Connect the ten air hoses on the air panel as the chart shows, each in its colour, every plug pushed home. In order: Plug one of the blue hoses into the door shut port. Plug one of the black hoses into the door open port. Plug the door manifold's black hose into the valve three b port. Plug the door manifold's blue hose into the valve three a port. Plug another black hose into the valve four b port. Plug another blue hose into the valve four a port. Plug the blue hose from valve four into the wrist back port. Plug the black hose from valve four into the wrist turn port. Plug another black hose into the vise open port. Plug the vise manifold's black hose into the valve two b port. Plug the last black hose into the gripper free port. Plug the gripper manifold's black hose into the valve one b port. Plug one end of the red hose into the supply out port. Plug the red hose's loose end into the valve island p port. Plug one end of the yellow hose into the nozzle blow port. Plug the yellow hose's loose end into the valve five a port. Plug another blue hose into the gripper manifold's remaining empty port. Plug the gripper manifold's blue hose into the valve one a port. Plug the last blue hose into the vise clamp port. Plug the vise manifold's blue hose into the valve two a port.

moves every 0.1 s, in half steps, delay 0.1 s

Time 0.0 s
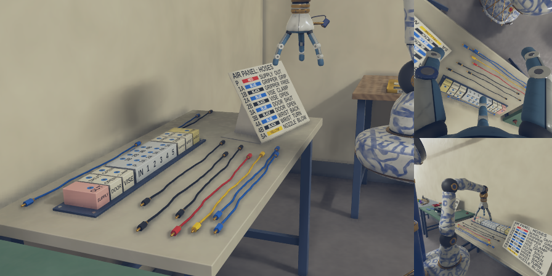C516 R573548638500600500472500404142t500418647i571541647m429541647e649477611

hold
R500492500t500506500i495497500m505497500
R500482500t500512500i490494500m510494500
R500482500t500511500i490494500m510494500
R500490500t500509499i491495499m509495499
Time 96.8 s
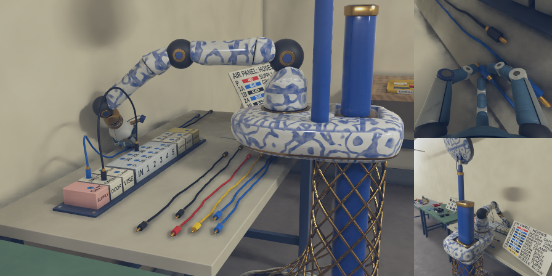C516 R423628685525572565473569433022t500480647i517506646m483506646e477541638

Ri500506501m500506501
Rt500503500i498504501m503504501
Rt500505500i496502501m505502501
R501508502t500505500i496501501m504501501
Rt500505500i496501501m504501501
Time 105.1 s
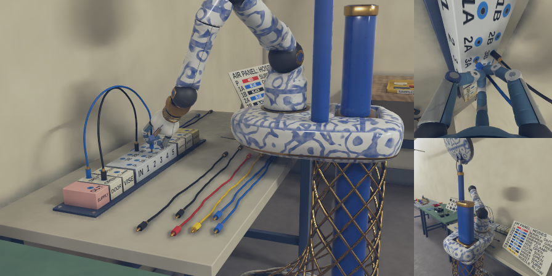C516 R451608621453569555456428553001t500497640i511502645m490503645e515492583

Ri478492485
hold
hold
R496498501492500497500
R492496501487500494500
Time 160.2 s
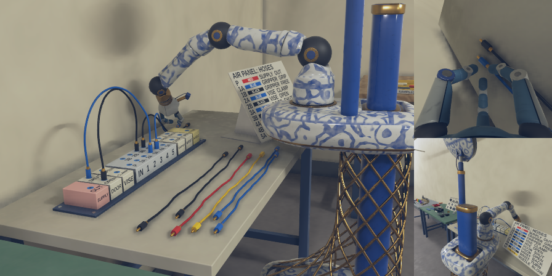C516 R461621750518569570483572433023t500481646i517510646m483510646e511530682

R507518540502492499500
R502520527
R495518515501496502500
R492516507501494502500
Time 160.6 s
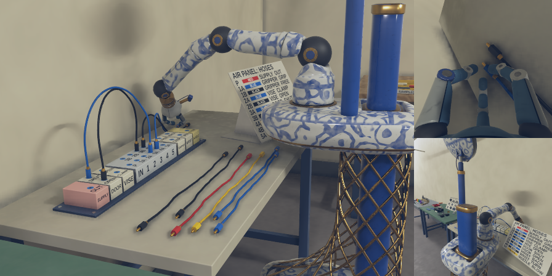C516 R462625758515569571486573433023t500481646i517510646m483510646e512534685

R493514503500494500500
R498516501
R500518500
R502514499
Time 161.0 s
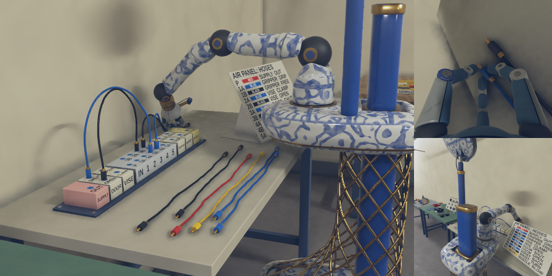C516 R460628758513569572488573432021t500481646i517508646m483507646e512537686

Rm499504501
Ri501505502m499506502
Ri501506502
Rt500502500i499505502m501505502
Rt500505500i497502501m504503501
Rm504502501
Rt500505500i496502501m504502501
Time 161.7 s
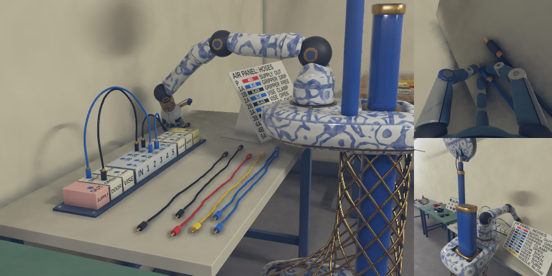C516 R460628758513569572488573432017t500483646i516505645m484505646e512537686

Rt500501499i498503500m503503500
Rt500509495i487497494m513497494
Rt500517490i477491486m523491485
Rt500520488i473489481m527489481
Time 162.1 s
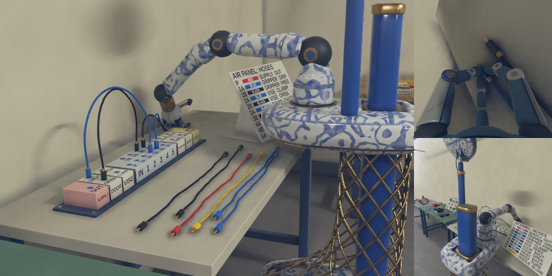C516 R460629758513569572488573432010t500488645i513503645m487503645e512538686

Rt500517490m526490482
Ri477493485m524493484
hold
Ri477494485
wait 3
R502504499
R502502499
R500498500
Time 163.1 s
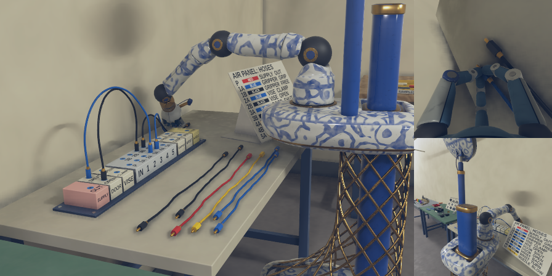C516 R460629758513569572488573432005t500491644i511501643m489501643e512537686

R500494500
R502480499
R501464497499500503500t500513492i476493484m525492483
R499452492497502508500
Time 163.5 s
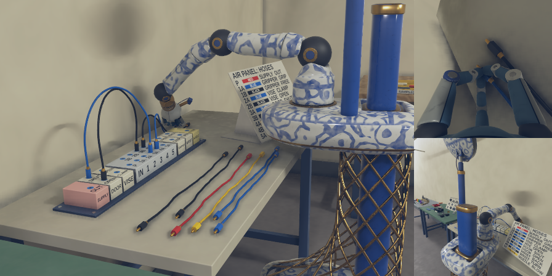C516 R461627758513569571488573432004t500492643i511502644m489502644e512535686

R500452489495504510500
R500468494497504508500
hold
R500500500
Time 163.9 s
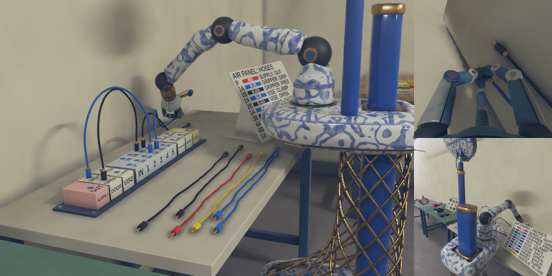C516 R460618757510571570483570431004t500492643i511502644m489502644e514525685

hold
hold
Ri475493483m526492482
hold
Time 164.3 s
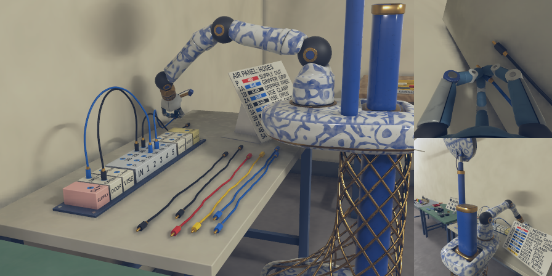C516 R460618757510571570482570431004t500492643i511502644m489502644e514525685

hold
R499478487496506512500t500514491i477491484m524491483
R499458475491510525500
R498450468486512531500
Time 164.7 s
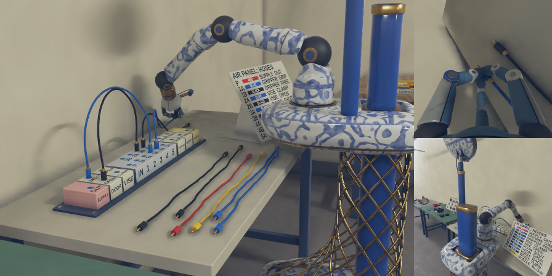C516 R460616756508572569479569430004t500492643i511502644m489502644e514523685

R498454467485514532500
R497460460482514531500
R498466456482514531500e536442503
R499472453482516531500e533450502
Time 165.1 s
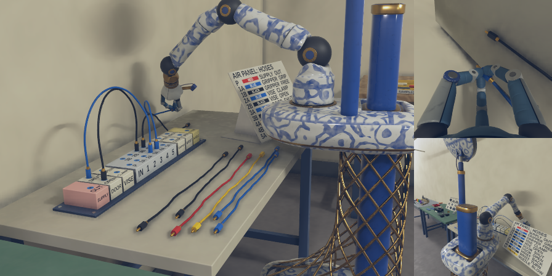C516 R459607748496580560457553427004t500492643i511502644m489502644e520507684

R496474452479516530500e530452495
R495476450479516530500e529456493
R497476449479516528500e529458493
R497478449479516528500e529462493
